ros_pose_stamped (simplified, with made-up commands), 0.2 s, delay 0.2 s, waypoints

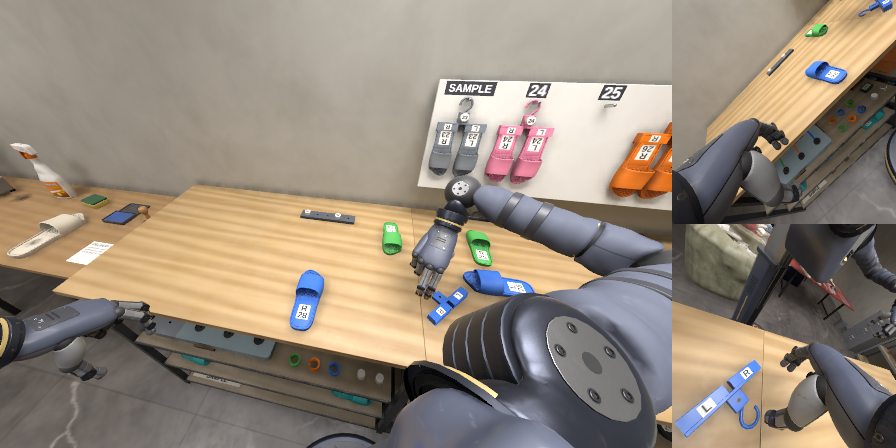R 236 -437 84, -1 0 -100, -26 96 1, 68, tips 15 5 124, 23 89 126, 6 89 126, -10 40 62, -21 39 57. L 464 137 134, 0 0 -100, -50 87 0, 61, tips 15 -9 124, 24 -84 125, 6 -85 125, -10 -40 66, -22 -39 60. Base. Head -38 40. Camera 115 -53 542, 61 -47 -64, -61 -79 0
right_pose: {position: {x: 0.2356, y: -0.4372, z: 0.0836}, orientation: {x: 0.133, y: -0.991, z: -0.002, w: 0.004}}
right_gripper: {position: 0.0683}
right_thumb: {thumb_x: 0.0150, thumb_y: 0.0054, thumb_z: 0.1245}
right_index: {index_x: 0.0233, index_y: 0.0887, index_z: 0.1257}
right_middle: {middle_x: 0.0065, middle_y: 0.0885, middle_z: 0.1255}
right_ring: {ring_x: -0.0099, ring_y: 0.0401, ring_z: 0.0619}
right_little: {little_x: -0.0214, little_y: 0.0393, little_z: 0.0572}
left_pose: {position: {x: 0.4638, y: 0.1370, z: 0.1338}, orientation: {x: 0.256, y: -0.967, z: -0.001, w: 0.001}}
left_gripper: {position: 0.0605}
left_thumb: {thumb_x: 0.0149, thumb_y: -0.0088, thumb_z: 0.1242}
left_index: {index_x: 0.0235, index_y: -0.0842, index_z: 0.1255}
left_middle: {middle_x: 0.0060, middle_y: -0.0845, middle_z: 0.1255}
left_ring: {ring_x: -0.0098, ring_y: -0.0399, ring_z: 0.0659}
left_little: {little_x: -0.0216, little_y: -0.0388, little_z: 0.0597}
base: {forward: 0.0000, left: 0.0000, turn_left: 0.000}
head: {pan: -0.661, tilt: 0.697}

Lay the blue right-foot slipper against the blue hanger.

right_pose: {position: {x: 0.2690, y: -0.3974, z: 0.0929}, orientation: {x: 0.294, y: -0.956, z: -0.011, w: 0.007}}
right_gripper: {position: 0.0693}
right_thumb: {thumb_x: 0.0150, thumb_y: 0.0047, thumb_z: 0.1244}
right_index: {index_x: 0.0232, index_y: 0.0892, index_z: 0.1256}
right_middle: {middle_x: 0.0064, middle_y: 0.0887, middle_z: 0.1254}
right_ring: {ring_x: -0.0100, ring_y: 0.0411, ring_z: 0.0625}
right_little: {little_x: -0.0214, little_y: 0.0393, little_z: 0.0592}
left_pose: {position: {x: 0.4653, y: 0.1374, z: 0.1329}, orientation: {x: 0.256, y: -0.967, z: -0.001, w: 0.002}}
left_gripper: {position: 0.0612}
left_thumb: {thumb_x: 0.0144, thumb_y: -0.0096, thumb_z: 0.1243}
left_index: {index_x: 0.0240, index_y: -0.0837, index_z: 0.1253}
left_middle: {middle_x: 0.0058, middle_y: -0.0852, middle_z: 0.1254}
left_ring: {ring_x: -0.0099, ring_y: -0.0399, ring_z: 0.0660}
left_little: {little_x: -0.0214, little_y: -0.0396, little_z: 0.0593}
base: {forward: 0.0000, left: 0.0000, turn_left: -0.001}
head: {pan: -0.648, tilt: 0.697}
